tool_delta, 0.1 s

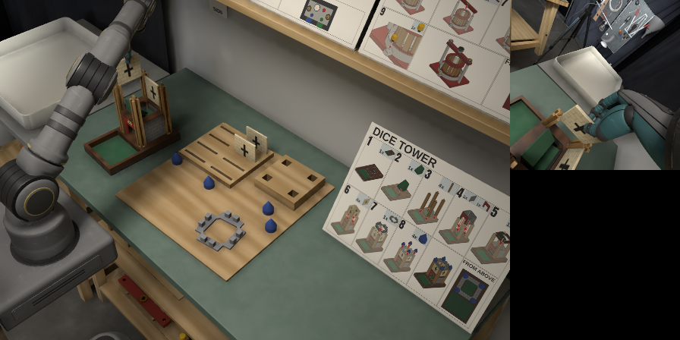R -357 866 1386, 5 100 -6, -69 8 72, 2, tips 13 32 104, 18 46 103, 4 46 102. Base. Camera 1119, 0 68 73, 100 0 0

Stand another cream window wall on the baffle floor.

R500500508500500500498t501508497i500496498m500497499 B500500500
